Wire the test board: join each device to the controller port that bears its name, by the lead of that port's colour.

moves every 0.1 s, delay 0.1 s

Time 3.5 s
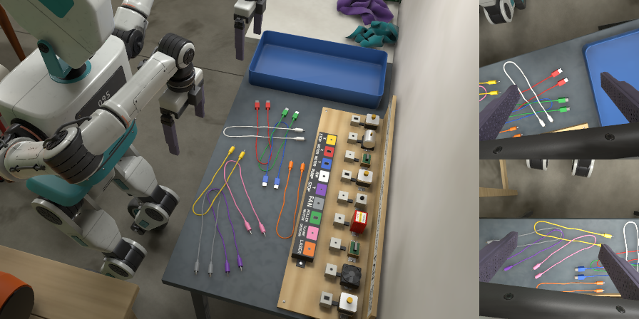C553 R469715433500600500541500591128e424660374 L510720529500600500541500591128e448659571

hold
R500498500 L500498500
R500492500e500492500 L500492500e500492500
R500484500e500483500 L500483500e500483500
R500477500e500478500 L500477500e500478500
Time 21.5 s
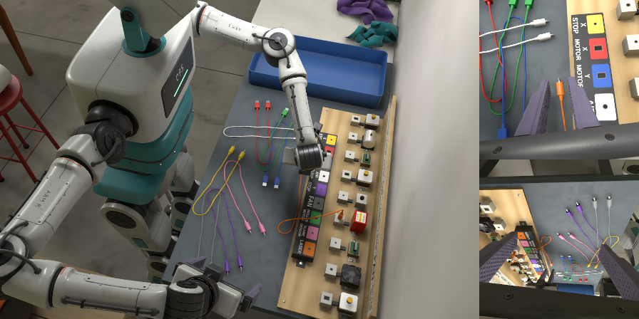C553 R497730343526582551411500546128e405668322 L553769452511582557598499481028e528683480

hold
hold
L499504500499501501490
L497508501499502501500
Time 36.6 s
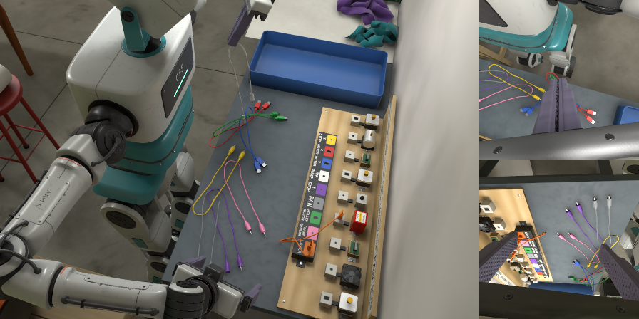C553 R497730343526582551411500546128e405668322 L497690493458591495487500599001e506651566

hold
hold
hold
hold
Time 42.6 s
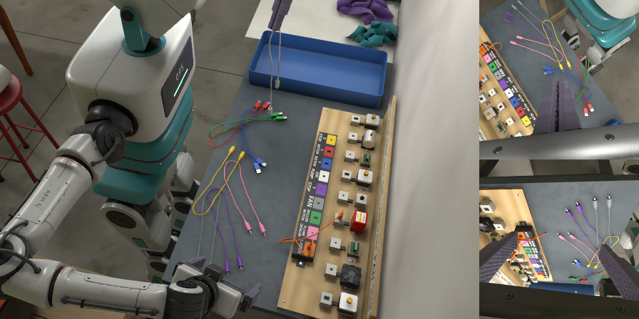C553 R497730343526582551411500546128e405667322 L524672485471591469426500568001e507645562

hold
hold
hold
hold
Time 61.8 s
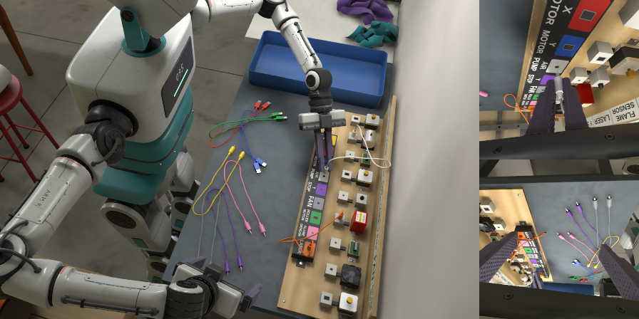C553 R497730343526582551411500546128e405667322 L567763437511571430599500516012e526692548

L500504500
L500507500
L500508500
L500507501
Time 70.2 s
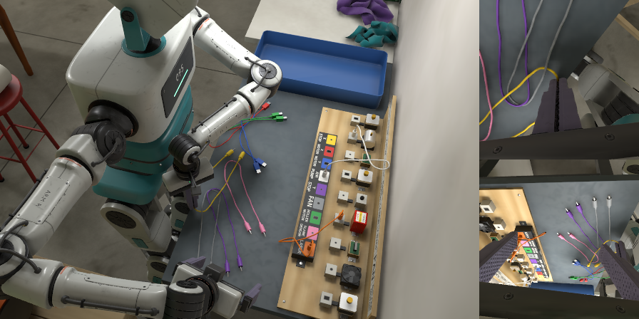C553 R497730344526582551411500546128e405667322 L468771414498600501413499451002e519700469

L499442494512474513500
L499442493513471514500e502473495
L500442493513469514500e505460498
L499441491511468513500e506464503
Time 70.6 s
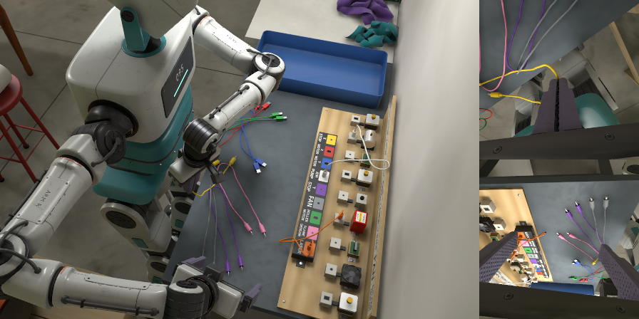C553 R497730343526582551411500546128e405667322 L468745412479597513436496423002e520690467

L499441491508467510500e507474507
L500441491504466506500e508474512
L500442491501466502500
L499445493500468500500
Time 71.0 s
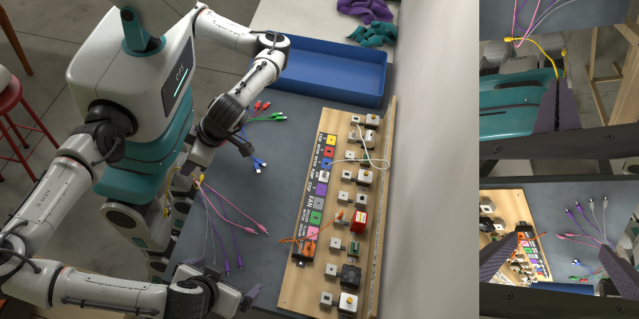C553 R497730343526582551411500546128e405667322 L468719408459591507482500402002e523676470

L499452493500471500500
L500465494501479501500
L500479497500488501500e499485506
L500491499500494501500
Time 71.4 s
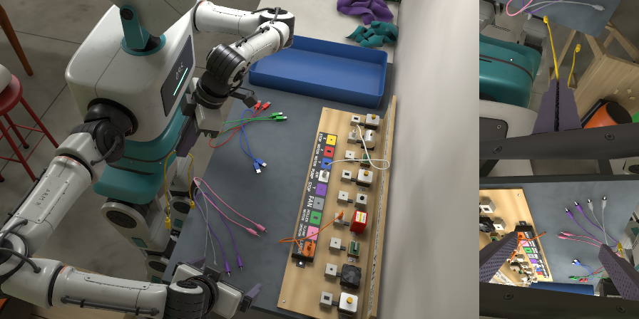C553 R497730344526582551411500546128e405667322 L468697405459591489526500404002e525662476

hold
L500500499500500500500
hold
hold
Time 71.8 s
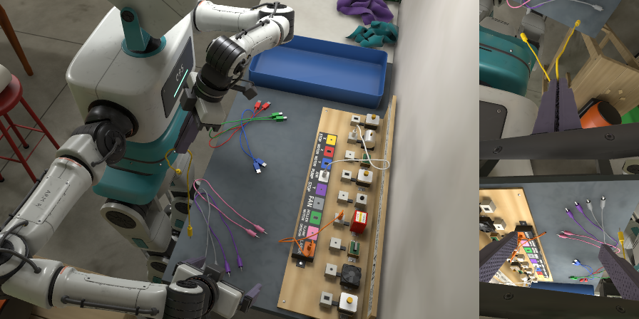C553 R497730343526582551411500546128e405667322 L468695404459590487530500404002e525662476

L500500500
hold
hold
hold
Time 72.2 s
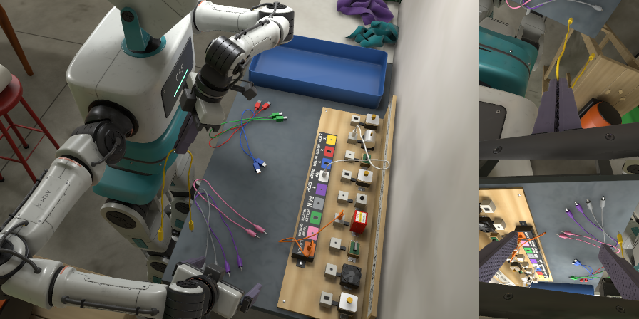C553 R497730343526582551411500546128e405667322 L468695404459591487529500404002e525662476

hold
hold
hold
hold
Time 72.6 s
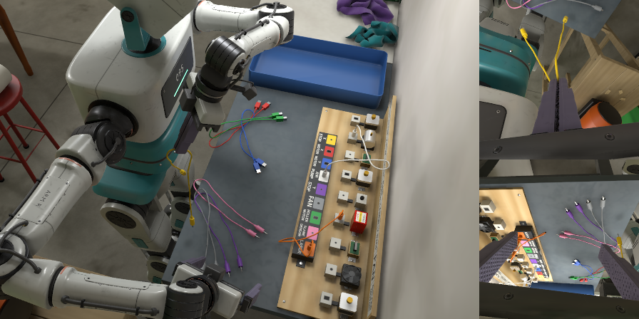C553 R497730343526582551411500546128e405667322 L468695404459591488529500404002e525662476

hold
hold
hold
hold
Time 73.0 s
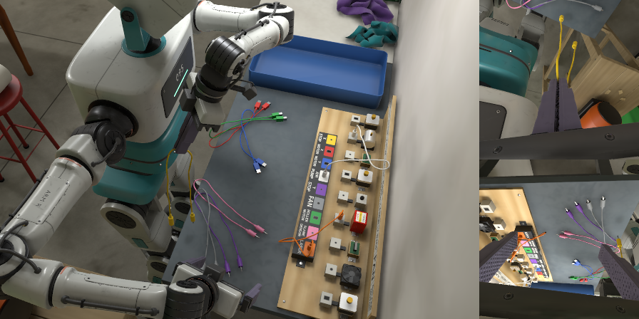C553 R497730343526582551411500546128e405667322 L468695404459591488529500404002e525662476

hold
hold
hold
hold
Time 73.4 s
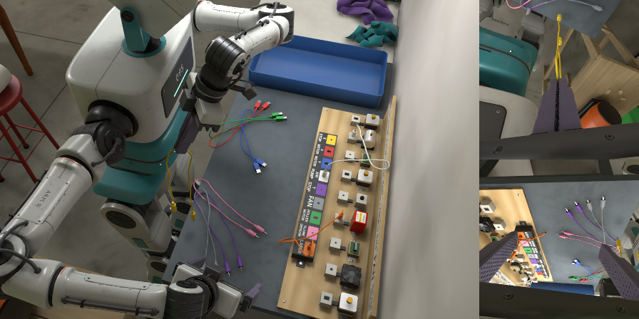C553 R497730343526582551411500546128e405667322 L468695404459591488529500404002e525662476

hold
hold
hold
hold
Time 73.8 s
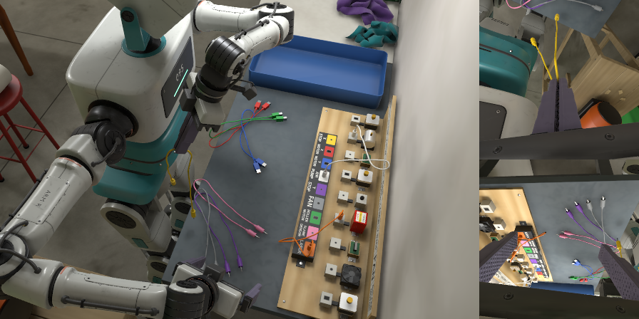C553 R497730343526582551411500546128e405667322 L468695404459591488529500404002e525662476

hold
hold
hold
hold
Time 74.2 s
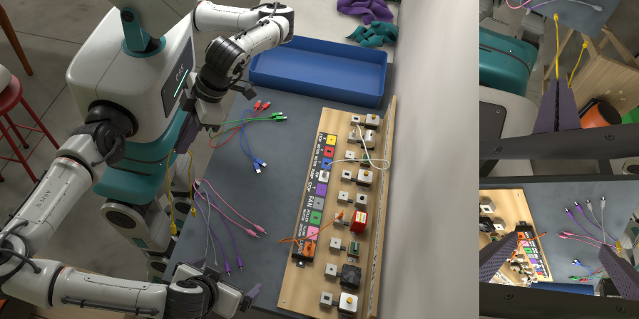C553 R497730343526582551411500546128e405667322 L468695404459591488529500404002e525662476

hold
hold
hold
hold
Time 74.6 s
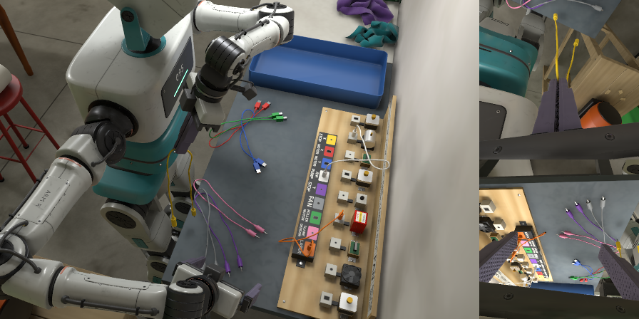C553 R497730343526582551411500546128e405667322 L468695404459591488529500404002e525662476

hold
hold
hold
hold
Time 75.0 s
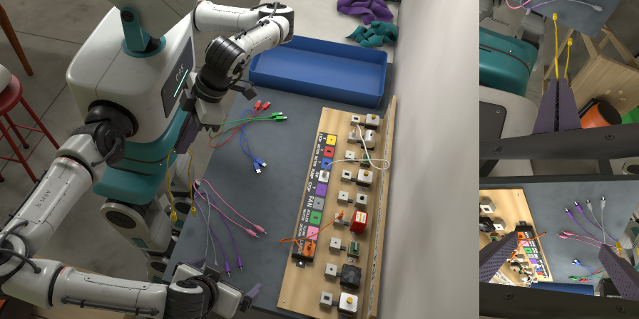C553 R497730343526582551411500546128e405667322 L468695404459591488529500404002e525662476

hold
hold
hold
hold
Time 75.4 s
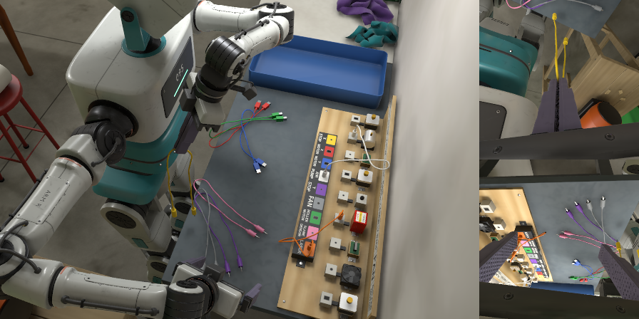C553 R497730343526582551411500546128e405667322 L468695404459591488529500404002e525662476

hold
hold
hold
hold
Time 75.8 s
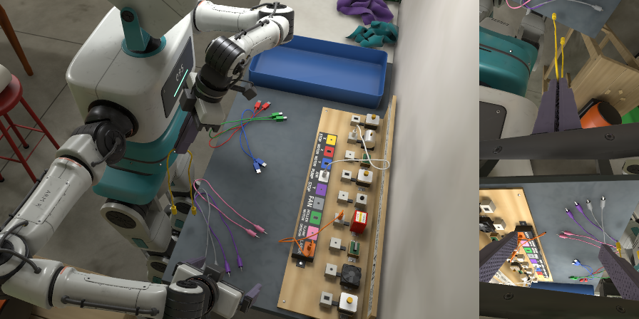C553 R497730343526582551411500546128e405667322 L468695404459591488529500404002e525662476

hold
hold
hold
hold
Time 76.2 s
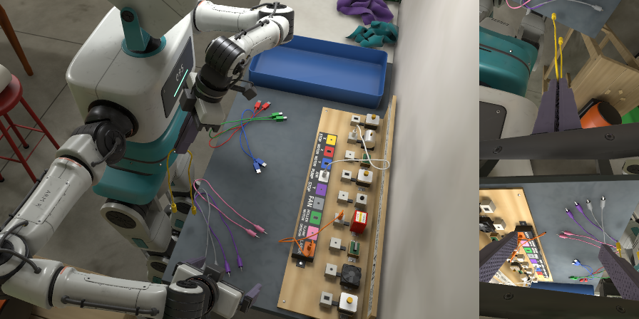C553 R497730343526582551411500546128e405667322 L468695404459591488529500404002e525662476

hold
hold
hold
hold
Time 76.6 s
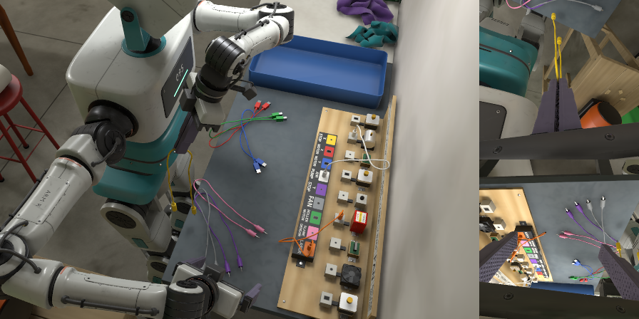C553 R497730343526582551411500546128e405667322 L468695404459591488529500404002e525662476

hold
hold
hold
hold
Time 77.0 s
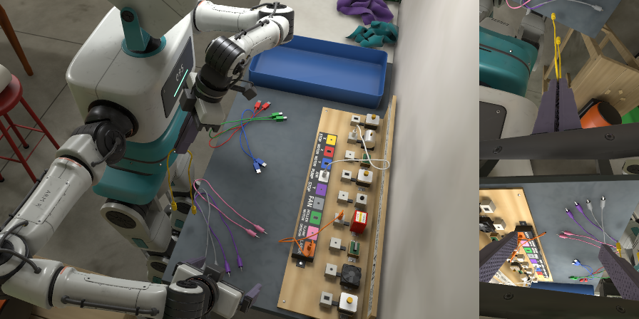C553 R497730343526582551411500546128e405667322 L468695404459591488529500404002e525662476

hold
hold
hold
L508500503
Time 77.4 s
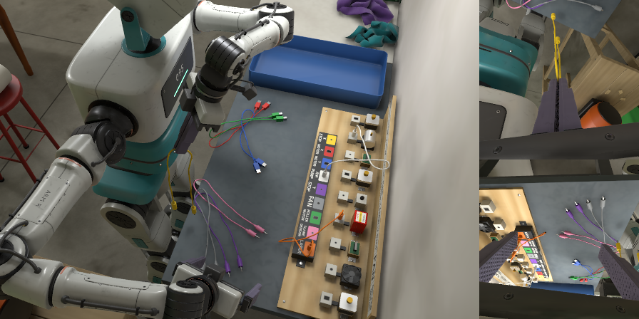C553 R497730343526582551411500546128e405667322 L468695404459591488529500404002e525662476

L519500507
L534500513
L548500518
L558501521e513506530
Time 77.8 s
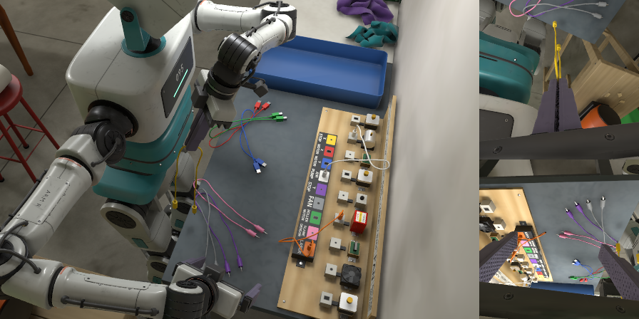C553 R497730343526582551411500546128e405667322 L479695409459590487529500404002e529665484

L562504523
L561510523
L560518522e507503528
L557526523501501499500e505503529
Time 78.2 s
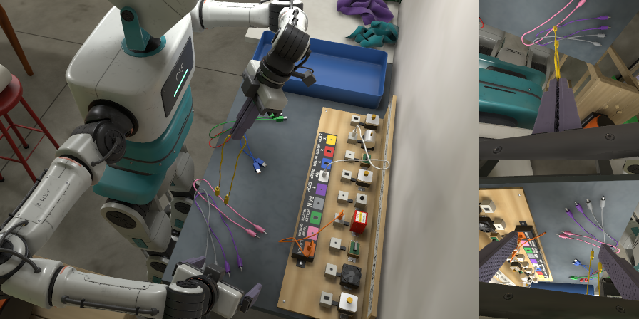C553 R497730343526582551411500546128e405667322 L503698417459590487529500404002e533668494

L551532526500502499500e505512526
L539539533500506499500
L528545539500510499500e504520530
L520548543500513499500e502516531
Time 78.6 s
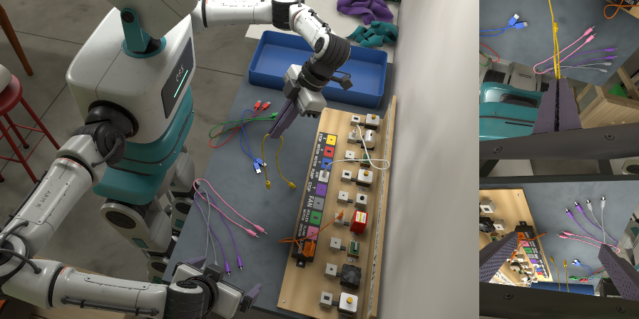C553 R497730343526582551411500546128e405668322 L525712429458590489525500403002e535674506

L515549545501514500500e500517532
L513549545501515500500
L513548545500515500500
L513549546500515499500
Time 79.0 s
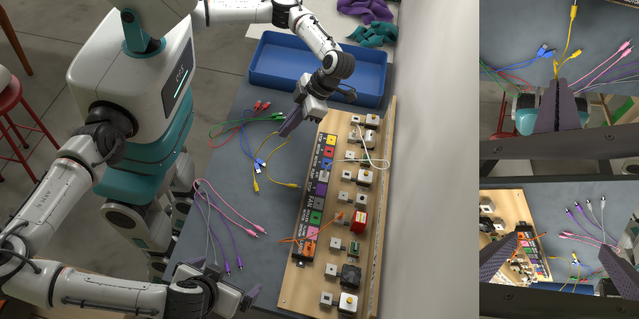C553 R497730343526582551411500546128e405668322 L533734449457590498504500400002e535682520

L513549546500515499500
L513549545500515500500e493515521
L513549544500515500500
L512545542500514499500
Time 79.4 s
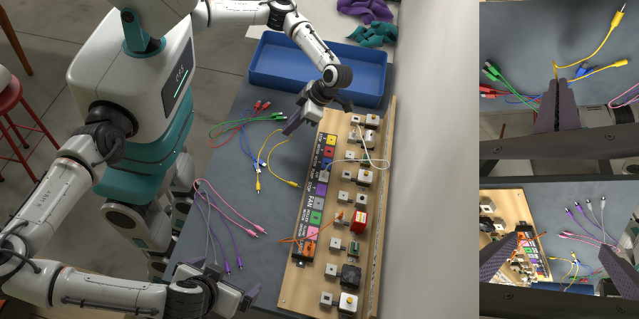C553 R497730343526582551411500546128e405668322 L538756470458590508481500402002e533691531

L511540538500513499500
L508529527500509499500
L505518516501505499500
L503508508500503499500
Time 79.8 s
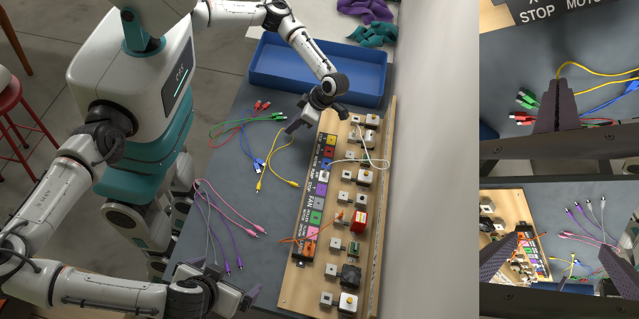C553 R497730344526582551411500546128e405667322 L543774487461591516463500407002e529698538

L501502502500501500500
hold
hold
hold
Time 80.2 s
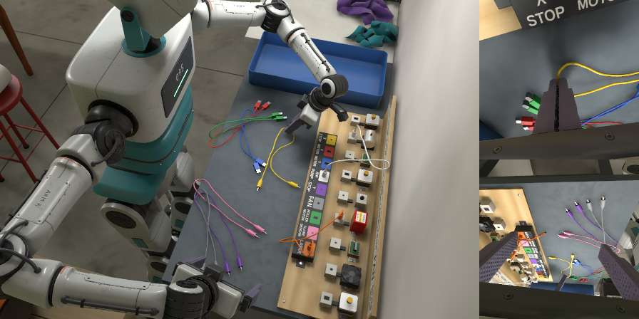C553 R497730344526582551411500546128e405667322 L544776488461591517461500408002e529698538

hold
L500500500500500500540
L500500500500500500540
L500500500500500500540
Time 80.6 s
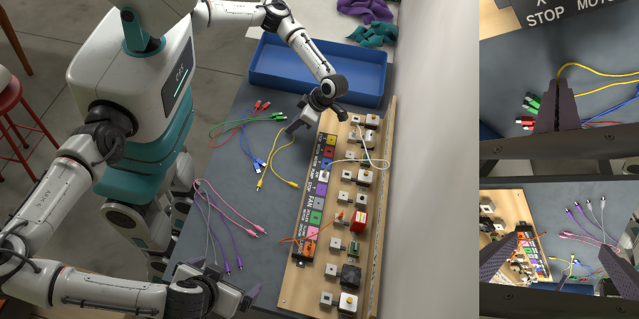C553 R497730343526582551411500546128e405667322 L544775488461591517461500408002e529698538

L500500500500500500540
L500500500500500500525
hold
hold
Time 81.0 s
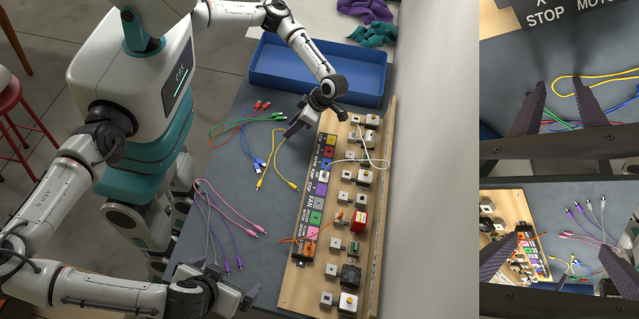C553 R497730343526582551411500546128e405667322 L544775488461591517461500408042e529698538

hold
hold
hold
L500498500
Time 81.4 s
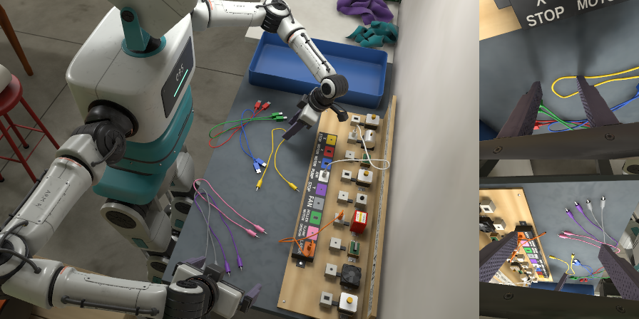C553 R497730343526582551411500546128e405667322 L544775488461591517461500408055e529698538

L502492499
L504482498
L506468497499500498500
L506455497497500494500e501475511
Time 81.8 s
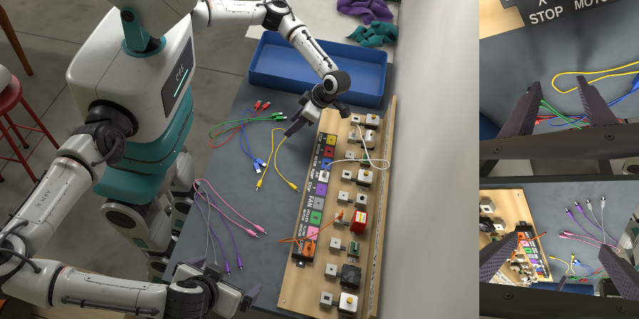C553 R497730343526582551411500546128e405667322 L545770487461591517461500408055e530696538

L504446494495501488500
L501446486492501482473
L499463466490501477500
L498482447489502474500
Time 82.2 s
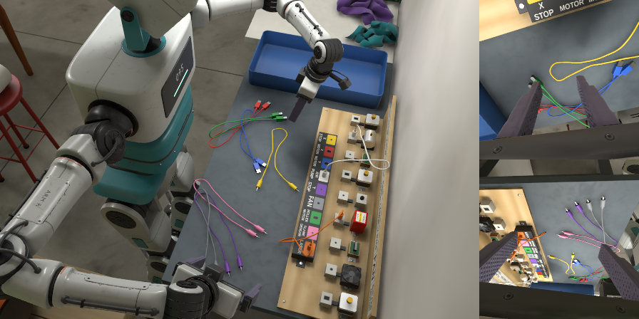C553 R497730344526582551411500546128e405667322 L546746479489599505460500408055e528684546

L498494438488502472500
L498499436486502472500
L498501436485502472500
L499507439486502472500
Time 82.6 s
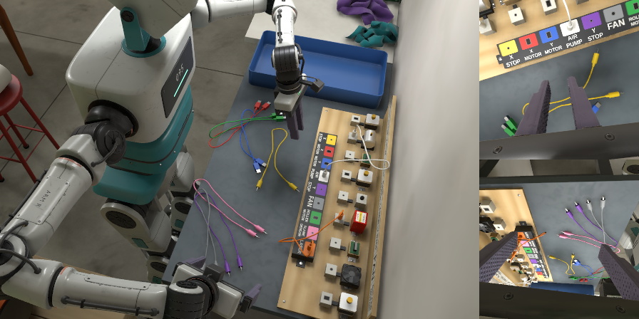C553 R497730343526582551411500546128e405667322 L546744455526596488457501410028e531684539

L499524450487502475500
L499540465488501479500
L499548483491501483500e494537489
L499547496494501488500
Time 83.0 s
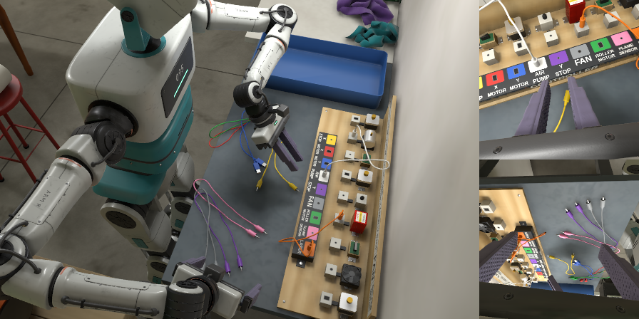C553 R497730343526582551411500546128e405667322 L545759435559575470455500411028e532699524

L500535501497501494500
L500522502
L501511502
hold
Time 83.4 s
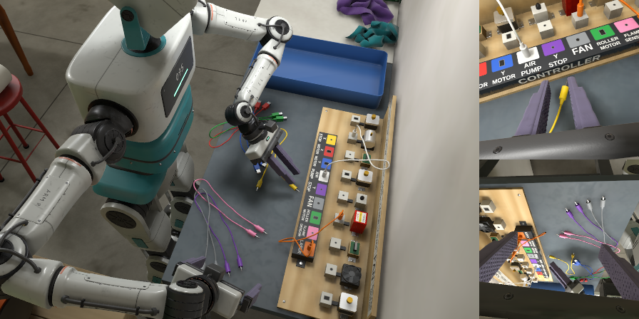C553 R497730343526582551411500546128e405667322 L544769435563571467454500411028e530706525

L500501501
hold
L500501499500503500500
L500505497500516500500
L500508496501527500500
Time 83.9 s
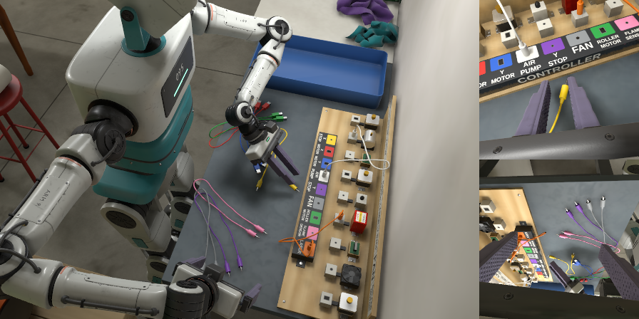C553 R497730343526582551411500546128e405667322 L545770435562571466453500412028e530706526

L500508497500523500500
L500510498500514500500
L499513499500507500500
L500514500500502501490
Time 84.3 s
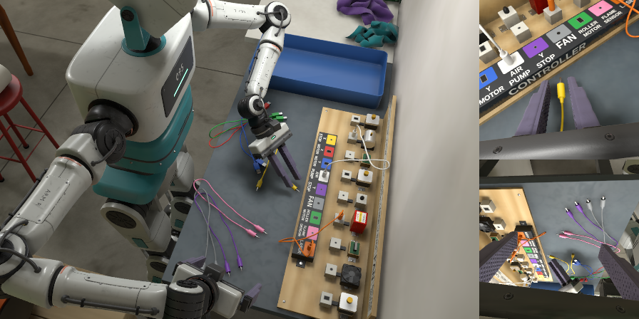C553 R497730343526582551411500546128e405667322 L545775433549571449427500432028e529701537

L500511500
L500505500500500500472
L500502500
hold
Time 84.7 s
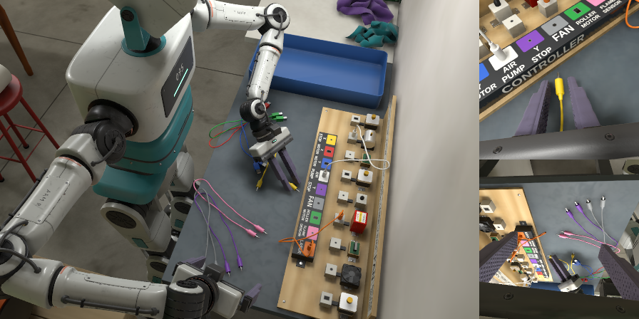C553 R497730344526582551411500546128e405667322 L545778434548571448426500432025e528702536

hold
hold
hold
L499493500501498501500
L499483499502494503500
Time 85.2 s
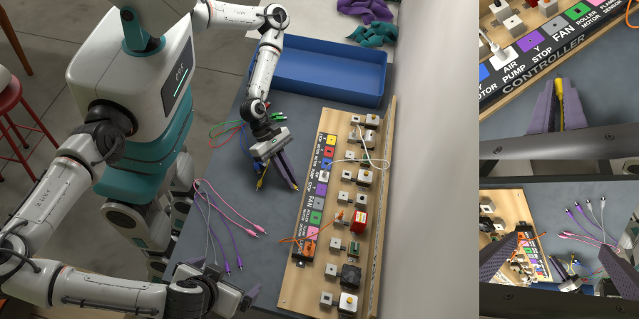C553 R497730344526582551411500546128e405667322 L545778434548571448426500432011e528702536

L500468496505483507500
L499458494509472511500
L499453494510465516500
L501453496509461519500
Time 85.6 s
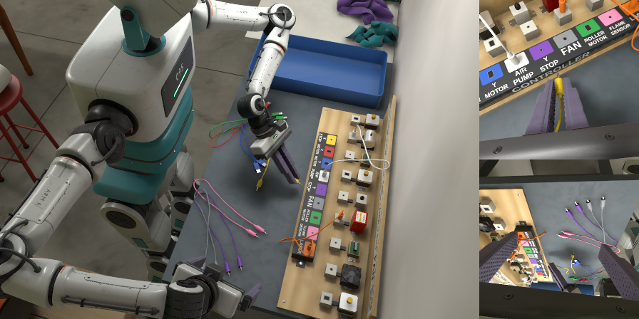C553 R497730343526582551411500546128e405667322 L544763432550581471451499413012e534693519

L508459501506459522500
L517466505503457523500
L526478510498457523500
L531488514494458521500
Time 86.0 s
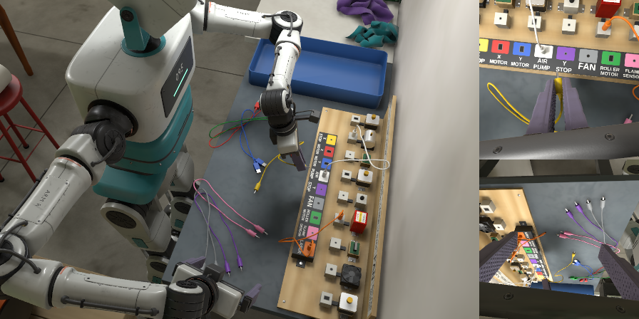C553 R497730343526582551411500546128e405667322 L548747432531595502506500400012e535688506

L534495517491458520500
L535497518488457518500
L536497520485457516500e500506526
L536498522482458513500e499509535
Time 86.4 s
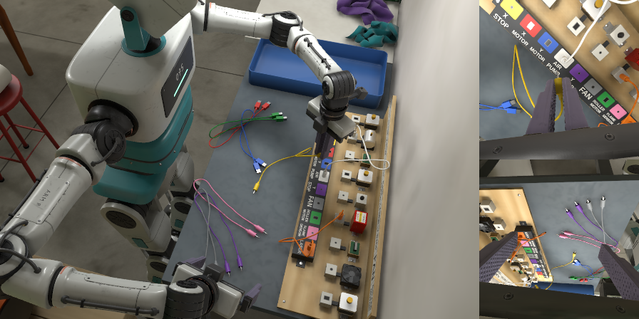C553 R497730343526582551411500546128e405667322 L565743440494600494572500431012e535690512

L535498523480458509500e494515546
L535499525479458507500e488519553
L535503527478458503500e481523558
L533510527478458500500e473527560
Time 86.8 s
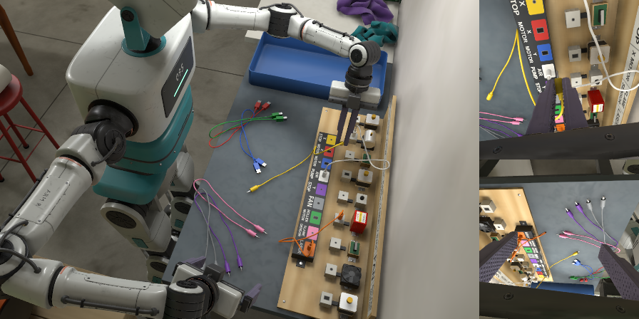C553 R497730343526582551411500546128e405667322 L579743449493593463598500482012e533695528

L526525523479459496500
L517537517481462494500
L508538509486473494500
L502532503492485496500
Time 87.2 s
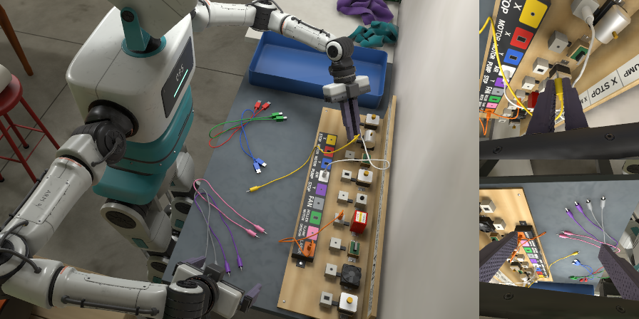C553 R497730344526582551411500546128e405668322 L590753460528576442590500543012e518708552

L499522499496493498500
L499512499
hold
hold
